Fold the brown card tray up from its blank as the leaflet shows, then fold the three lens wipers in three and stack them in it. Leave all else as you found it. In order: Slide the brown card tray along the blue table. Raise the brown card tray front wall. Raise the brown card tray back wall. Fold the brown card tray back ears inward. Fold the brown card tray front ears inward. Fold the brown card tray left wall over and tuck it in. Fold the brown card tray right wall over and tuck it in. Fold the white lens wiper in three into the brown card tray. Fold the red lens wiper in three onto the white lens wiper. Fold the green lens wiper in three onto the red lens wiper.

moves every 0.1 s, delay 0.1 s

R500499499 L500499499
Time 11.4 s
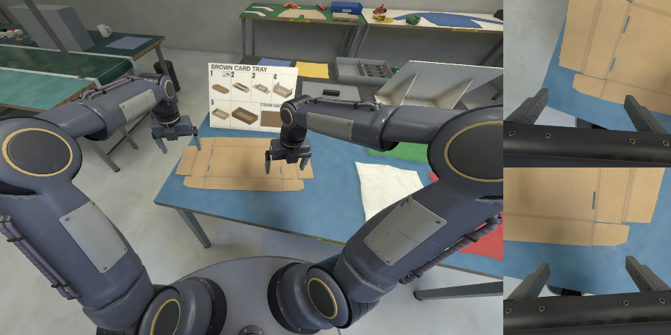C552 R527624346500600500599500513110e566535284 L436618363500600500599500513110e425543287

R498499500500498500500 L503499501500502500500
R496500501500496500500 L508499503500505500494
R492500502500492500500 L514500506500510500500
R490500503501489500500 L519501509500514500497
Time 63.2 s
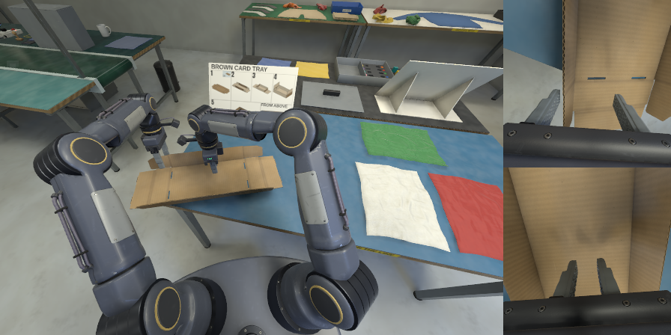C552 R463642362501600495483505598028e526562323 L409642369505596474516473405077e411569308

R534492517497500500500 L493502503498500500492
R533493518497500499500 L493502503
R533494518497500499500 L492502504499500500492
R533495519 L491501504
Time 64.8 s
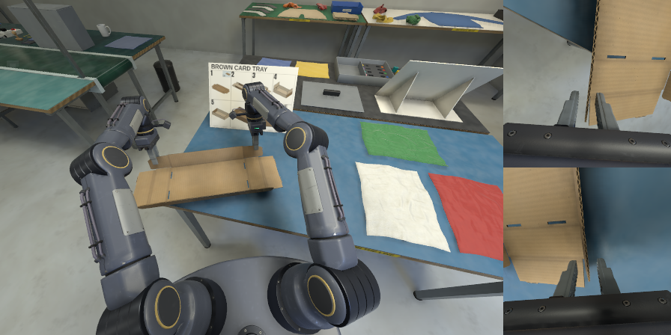C552 R503645392505596473484527595028e534583337 L397648373506595468515467407024e410583315

R502516493496500499500 L500503497
R501508495
hold
R501499499 L501499498
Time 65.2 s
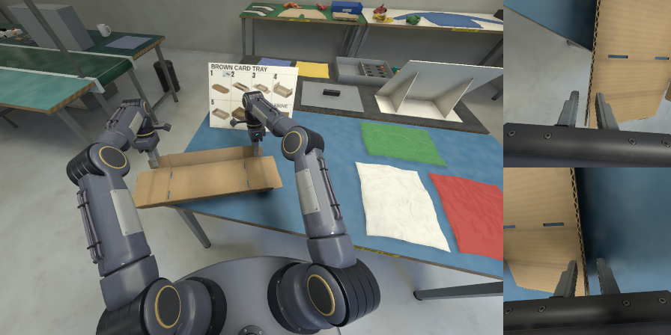C552 R503652390506595468484533593028e534587339 L397650372506594468515467407024e409583315

hold
hold
R500495499498500500500 L501499499498499500500
R499491499496500500496 L501499499497499500496
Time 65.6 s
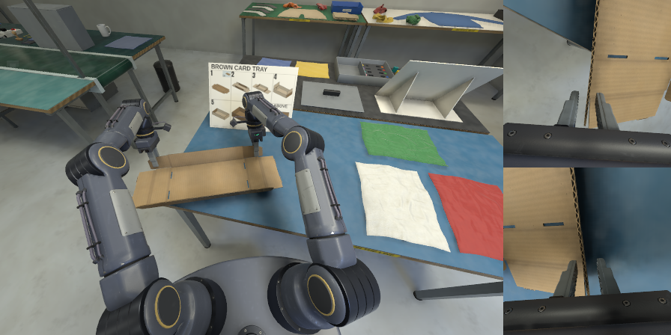C552 R503652390506595468484532593028e534587339 L397650372506595468515467407024e409582315

R499492499
L501499499499500500500
hold
R501500498500500500496 L501499499500500500496
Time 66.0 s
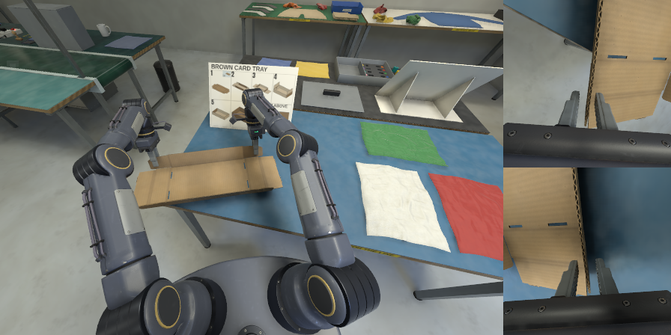C552 R503650390506593465484536592024e531591339 L397650372506593465516465408020e410585316

hold
R501500498500500500496 L500499499500500500496
hold
R501499498500500500496 L501499498500500500497
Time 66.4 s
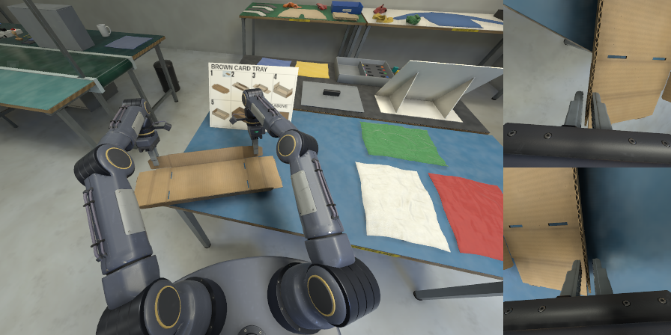C552 R503650390506593465484536592016e531591339 L397650372506593465516464408012e411585317

hold
R501499498500500501497 L501499499500500500497
hold
R501500499500500500497 L501500499
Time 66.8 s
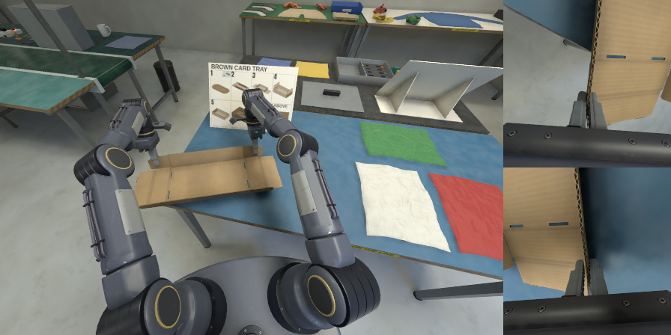C552 R503650390506593464484536592008e531591339 L397649372506593465516464408003e411585317

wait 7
R500499498
hold
hold
R500499496501504499500 L501500497500497502500
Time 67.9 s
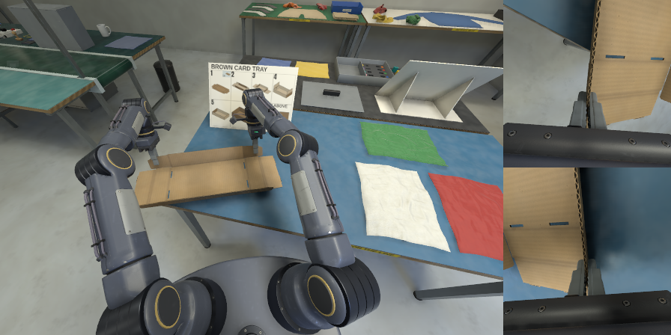C552 R503650390506593464484536592003e531591339 L397649372506593465516464408003e411586317

R501498494501508497500 L502499495500493503500
R501497492501512496500 L502498493500488505500
R500497492501514495500 L503498492499485506500
R500496491501516494500 L504497491499483506500
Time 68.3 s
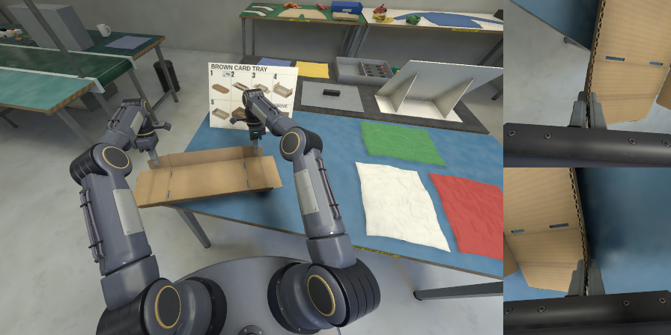C552 R503649389506593465495536593003e533587338 L397649371506593465526465410003e410583315

R499496490501518493500 L504497491499482506500
R499496490501519493500 L505497491499481507500
R499496490501518493500 L505497491499482507500
R498496491501518493500 L506497492499482507500
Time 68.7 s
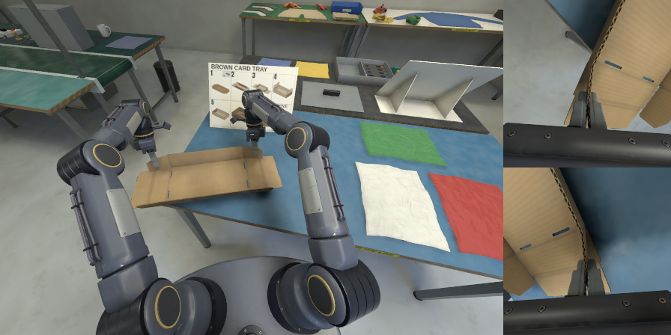C552 R503648385506593465521533592003e535582337 L398648368506593465550467420003e409578313

R497496491501518493500 L507497492498482507500
R497496491501518493500 L507497492498481507500
R496497491501518493500 L508497493499481507500
R496497491501518493500 L508497493499482507500
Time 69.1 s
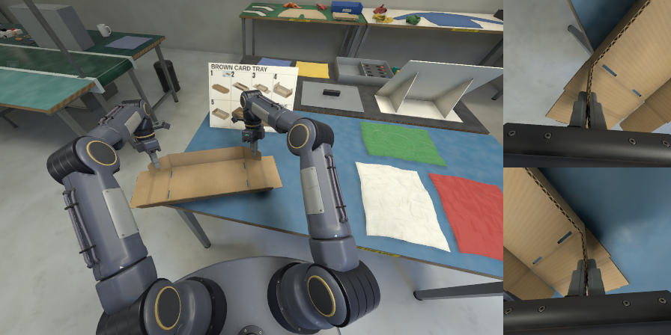C552 R501647382506593465547528584003e536577335 L401646365506593465572471437003e410573310

R496497491501518493500 L508498494499482507500
R495497492501518493500e499497499 L508498495499482507500
R494497493501518493500 L509498495499482507500
R494497494500518493500 L509498496499482507500
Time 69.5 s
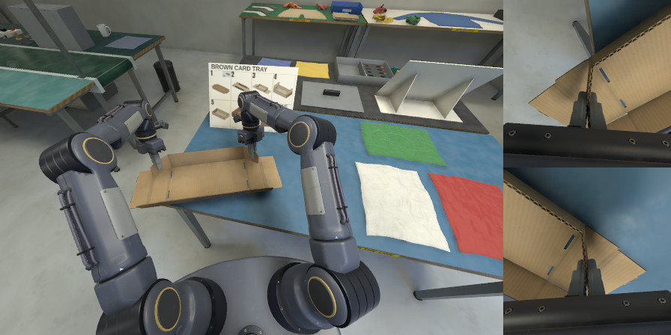C552 R499646379506594465569521569003e536574334 L404646363506594465588479458003e412569309

R494498494501518494500 L509498496499482507500
R493498494501518494500 L509498497499482507500
R493498494501518493500 L510499497499482507500
R492498495501519493500 L510499498498482507500
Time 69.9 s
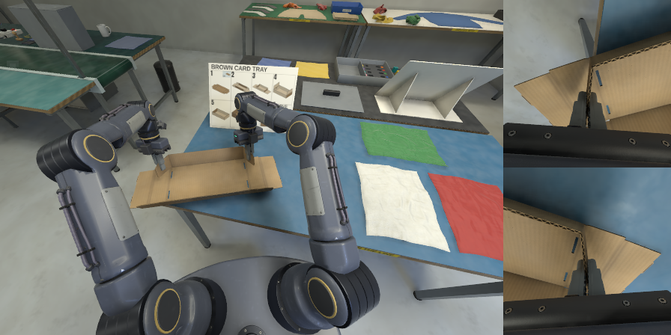C552 R496645377506593465586513549003e534573332 L407645362506594465598487483003e414566308

R492498495501519493500 L510499499498482507500
R492498497501518494500 L510499499499482507500
R492499497501518494500 L509499499499482507500
R492499498501518494500 L509500500499482507500
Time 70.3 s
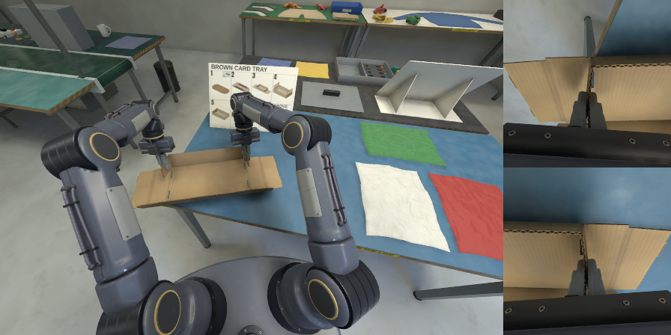C552 R493645375506593465597503525003e531572331 L411645362506593465600497509003e418565308

R492499498501518493500 L509500501499482507500
R491499499501518493500 L509500502499482507500
R491500499501518493500 L509500502499482507500
R492500500501518494500 L509501503499482507500
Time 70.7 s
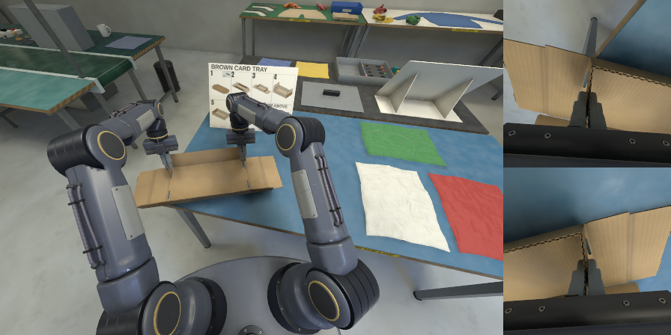C552 R489645375506593465600493499003e527573331 L415645362506593465594507534003e421564309

R492500500501518494500 L508501503499482507500
R492501501501519493500 L508501504499482507500
R492501502501519493500 L508501504499482507500
R492501502501519493500 L508502505499482507500
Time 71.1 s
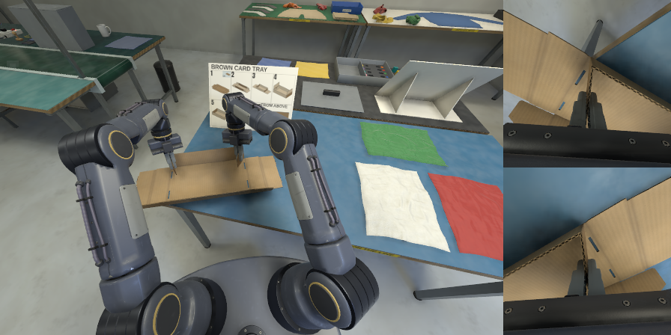C552 R485645375506593464595484473003e523575331 L418645364506593465581516557003e424565311

R493501503501518493500 L507502505499482507500
R493501503501518493500 L506502505499482507500
R493501504502518493500 L506502506499482507500
R495501503502515495500 L504502505500485506500
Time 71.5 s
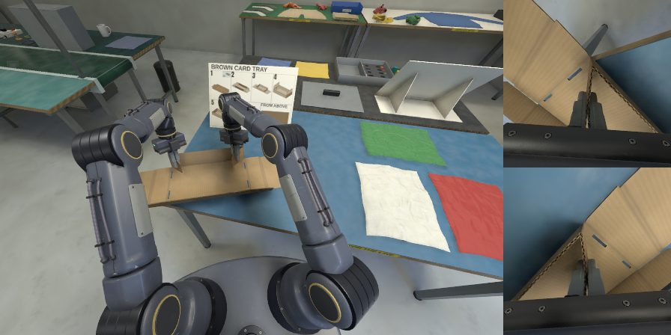C552 R482646376506593464583475450003e519579331 L421646366506593464562524575003e427566313

R497501502501510496500 L503501503500490504500
R499500501500506498500 L501501501500494503500
hold
R501499499 L500500499
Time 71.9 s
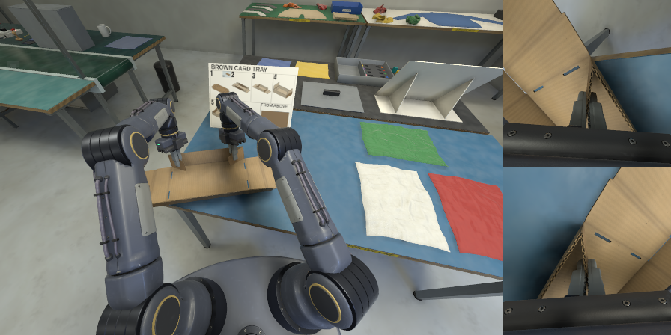C552 R480647378506593464572471437003e516582331 L423647368506593465547528584003e429568315

hold
hold
R503498498500495502500 L499499497500505498500
R505498496500491503500 L497498495501510497500
R507497495500486505500 L496498493501514495500
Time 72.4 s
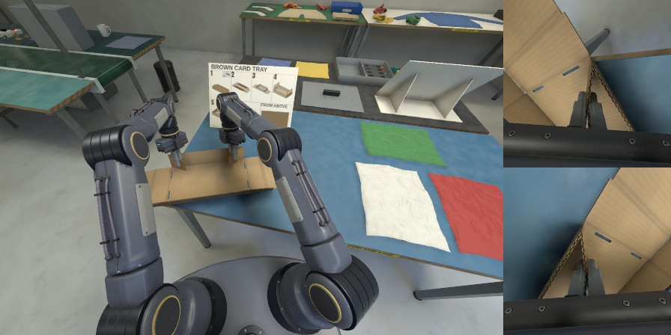C552 R480647378505593464574472438003e516581331 L423646368506593465548528583003e429568314

R508497494499484506500 L495498492501516494500
R509497495499482507500 L494497492501518493500
R509497495499482507500 L493498492501519493500
R509497496499482507500 L493498493501518493500
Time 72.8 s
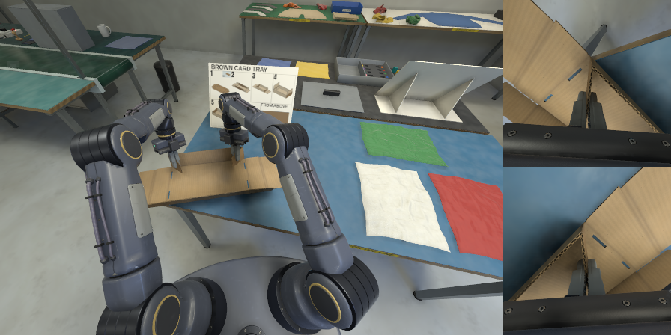C552 R483646376506593464587478457003e520577331 L421646366506593465568522570003e426565312

R510497496499482507500 L493498494501518493500
R510498497499482507500 L492498494501518493500
R510498498499483507500 L492499495501518494500
R510499498499483507500 L492499495501518494500
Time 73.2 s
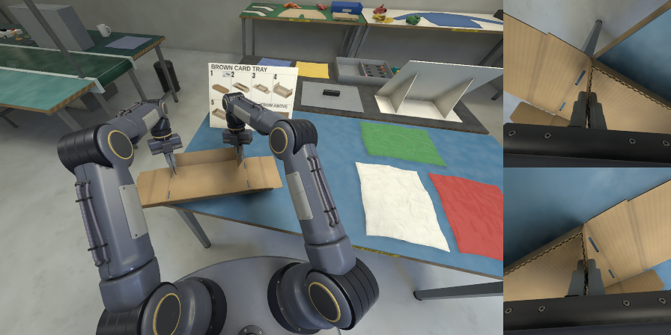C552 R486645375506593465597487481003e524574330 L418645364506593465586513550003e423564310

R510498498499482507500 L492499495501518493500
R510498499499482507500 L491499496501518493500
R509499500499483507500 L491499497501517494500
R509499501499484506500 L492500498501517494500
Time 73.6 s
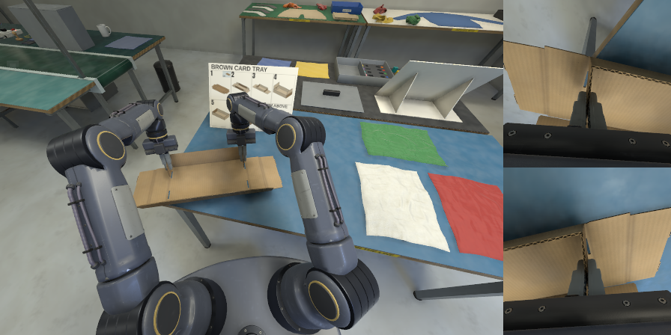C552 R490645374506593465600497507003e528572331 L414645362506593465597503526003e420564309

R509499501499484506500 L493500498501516494500
R508499501499486505500 L493500498501514495500
R506500501500488505527 L494500499501512496527
R505500500500492503500 L496500499501508497500
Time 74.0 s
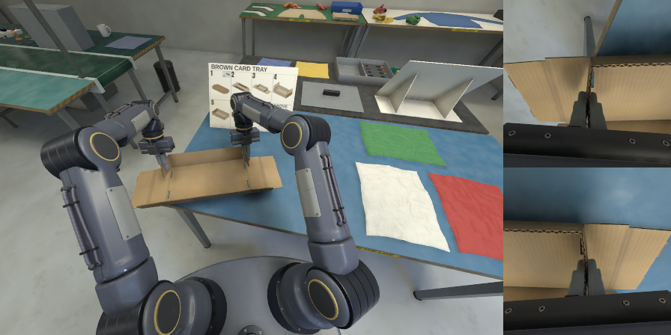C552 R493645375506593464595505530003e531572331 L411645361506593465600495503003e417565308

R503500500500495502500 L498500499500505498500
L499500499500502499500
R501499499500499501500 L500500499500501500500
R501499499
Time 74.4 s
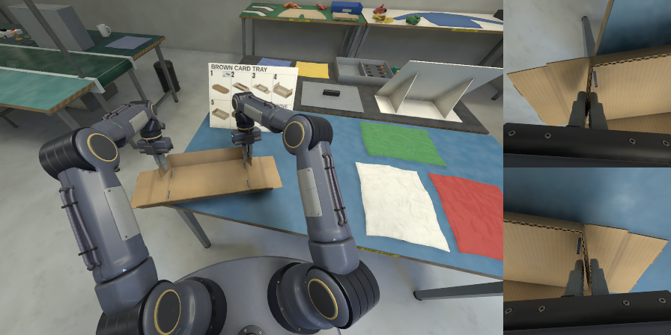C552 R495645376506593465592509538016e532572331 L409645361506593465599491494012e416566308

hold
hold
hold
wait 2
R500491502 L500491503
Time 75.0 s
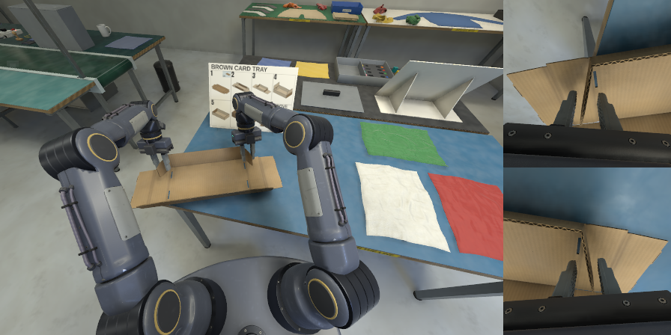C552 R495645376506593465592509538030e532572331 L409645361506593465599491494030e416565308

R499482506 L500482506
R499474508 L500474508
R499473508500501500500 L499472509500499500500
R500480505502506499500 L499480505502494501500
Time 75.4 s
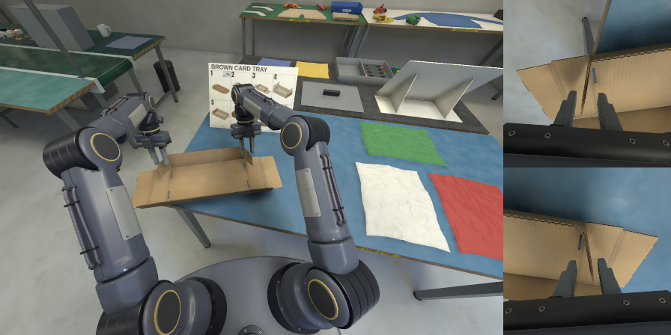C552 R494637378505593465592509538030e531573331 L409638364506593465599491494030e417566309

R501490501504511499500 L500490500504489502500
R502495496505514499500 L500495495505486503500
R503497494506515499500 L500496494505485504500
R504497492506515498500 L500497492505485504500
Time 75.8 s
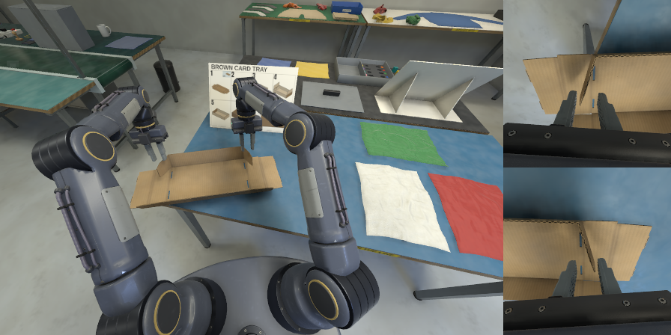C552 R494633379502595469597506524030e532569330 L408633365508595471599494509030e417563306

R504497490506515498500 L500497490505485503500e494485482
R505497488506516499500 L500497487506484503500
R506498487506516499500 L499497486506484503500
R507498486506515499500 L499497485505485503500
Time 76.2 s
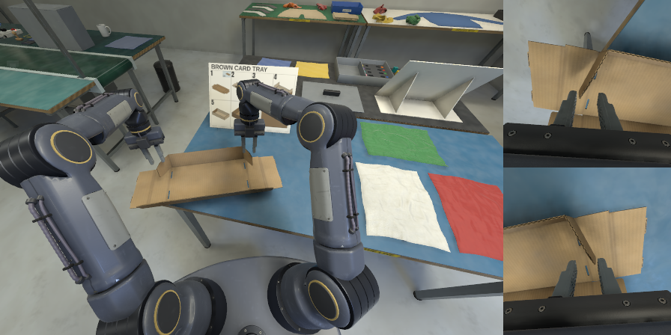C552 R496633375498597478600503502030e537559324 L408633360509598480595498531030e415555298

R507498486506515498500e513481483 L499498484505485503500
R507498485506515498500 L499498483505485504500
R507498484506515498500 L499498482506485504500
R508498483506515499500 L499498482506485503500
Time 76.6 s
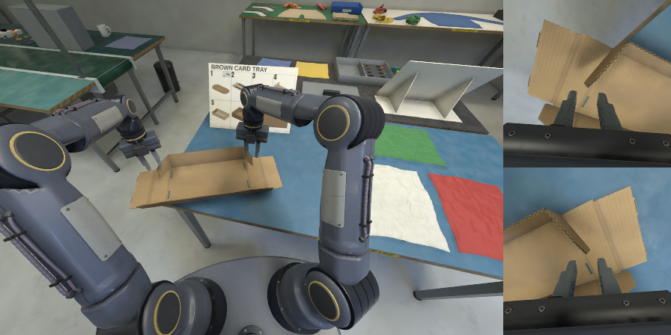C552 R499632369497599487598501481030e542551316 L407632354507599489586499551030e415548289

R508498483506515499500 L499498482505485503500
R508499483506515499500 L499499482505485503500
R507499484506515498500 L499499482505485503500
R508499484506515498500 L498499482505485503500
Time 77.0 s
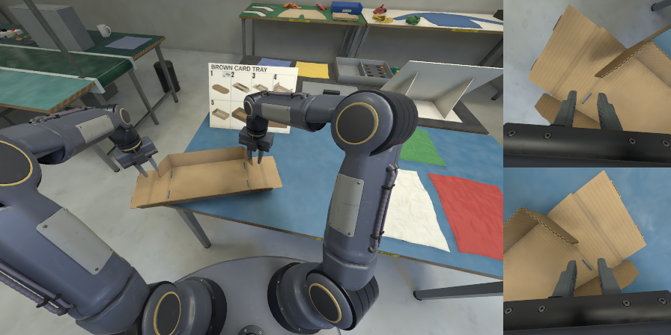C552 R502632363496600496592502460030e546544307 L407632347504600498573498568030e416542279

R507499484506515499500 L499499483505485503500
R507499485505515500500 L500499484505485502500
R506499485505515501500 L500499484505485501500
R506500484505515502500 L500500483505485500500
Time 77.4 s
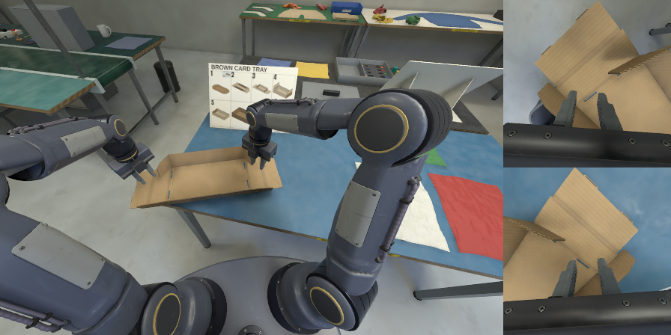C552 R505632357498600505581505441030e548539299 L406632341500600506557495582030e417538269

R506501483505515503500 L501500482505485499500
R507501482504515504500 L501501481506485498500
R507501480504516504500 L500501479506485498500
R507502480504515504500 L501502479505485498500
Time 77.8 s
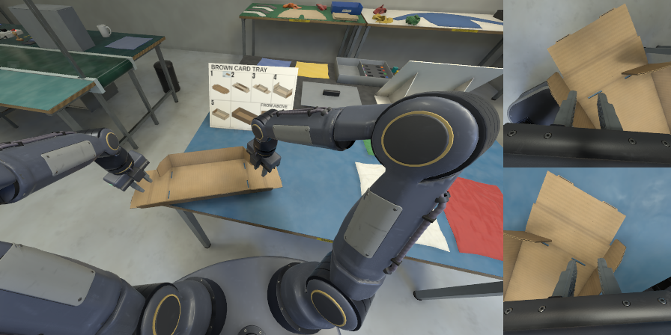C552 R507632350495599512566513426030e552535291 L406633333500599514537487592030e418535260

R507503480505515503500 L501503480505484498500
R506504482505515503500 L501504481505485498500
R506505483504515504500 L500504482506485498500
R505505485504515504500 L500505484506485498500
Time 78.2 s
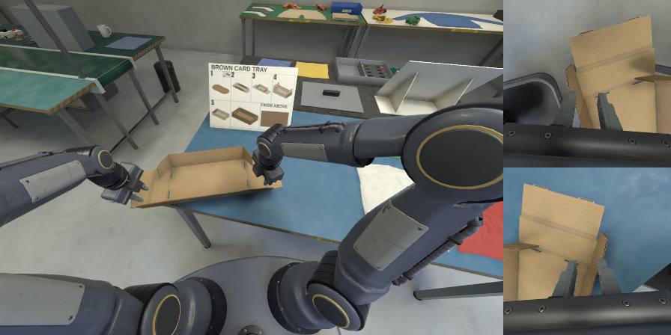C552 R509634343494598520547521414030e556533283 L407634325499598521516479597030e418534249

R505505487505516504500 L500505486505485498500
R504507489505516503500 L500506489505485498500
R503508493504514503500 L499508492505486498500
R502511497503511503500 L499511496504488498500
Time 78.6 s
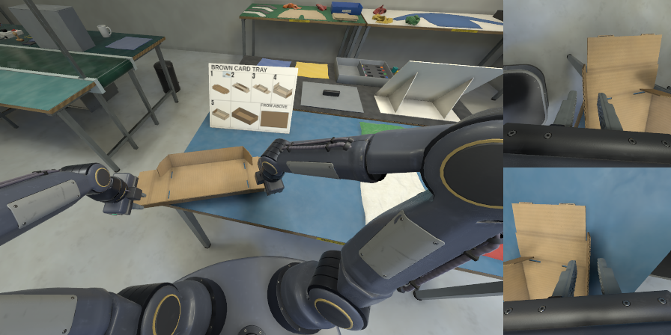C552 R511637338494596528526529408030e557532278 L406637321496596528494471596030e418534242

R501515501502508502500 L499515500503492499500
R500520505501504501500 L499520505502496500500
R499524507 L499524507
R499521507 L500521507500500500500
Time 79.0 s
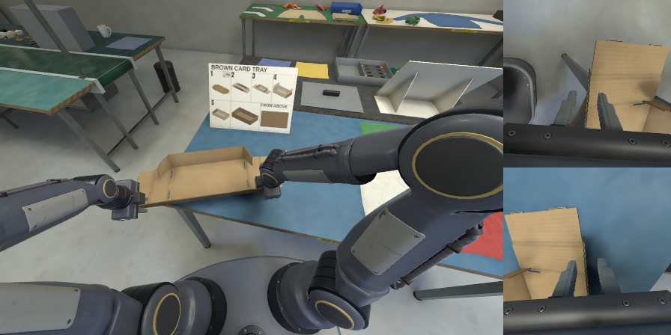C552 R511644339494595531516531406030e553532280 L406644321495595532484468593030e418534246

R500515505 L500515505
R500508502 L500508503
hold
hold
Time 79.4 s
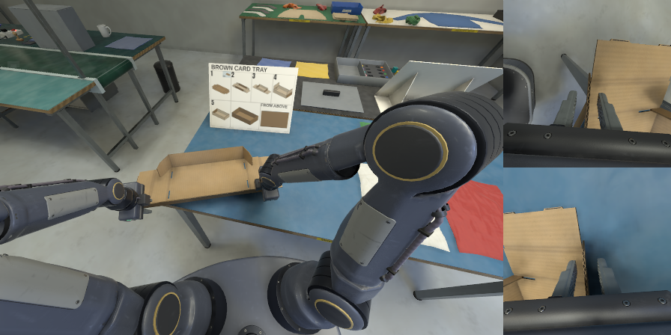C552 R511650341494595531516531406030e546533285 L405650323495595531484468593030e417535254

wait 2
R501500500
hold
R500499501
R500499500
hold
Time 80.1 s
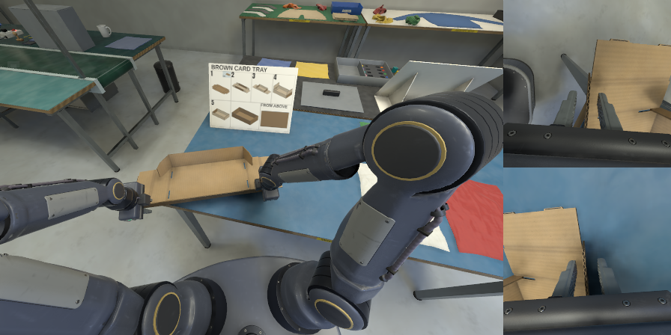C552 R511650341494595531516531406030e546533286 L405650323495595531484468593030e417535255

hold
R501499499501500500496 L499499499500500500496
hold
L499498499
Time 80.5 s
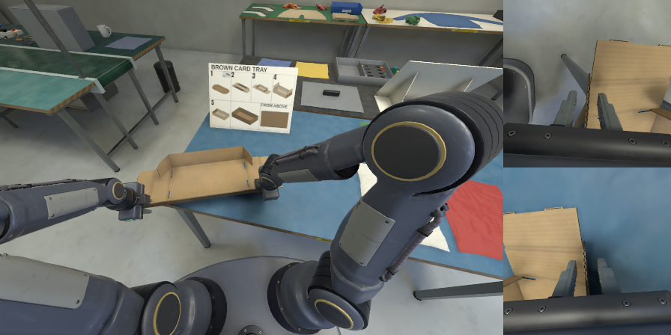C552 R511650341494595531516532407030e546533286 L405650323495595531484468593030e417535255

R501500500500501500500
R501500500500501500496 L500499499500500500496
hold
R500499499500500500496 L501499500500500500496
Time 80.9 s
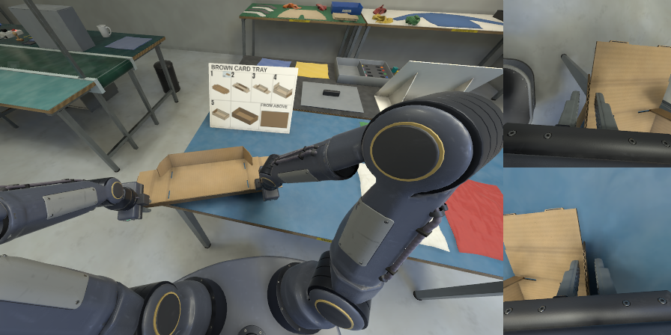C552 R511650341495595532515532406022e546533285 L405650323495595531484468593022e417535254

L501499500
R500499499500500500496 L501499499500500500496
L500500499
R501499499500500500497 L500500499500500500497
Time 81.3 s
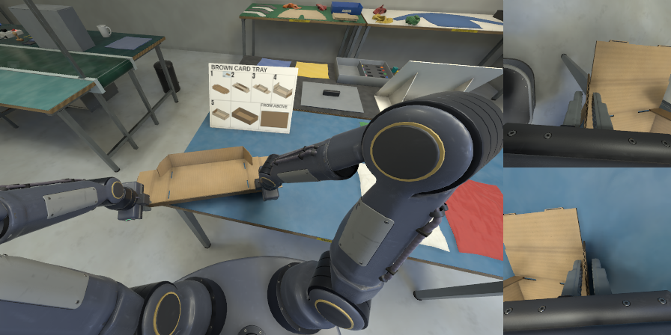C552 R511650341495595531515532406014e546533285 L405650323495595531484468594014e417535254

hold
R501500499500500500497 L501499499500500500497
hold
R500500500500500500497 L501499499500500500497
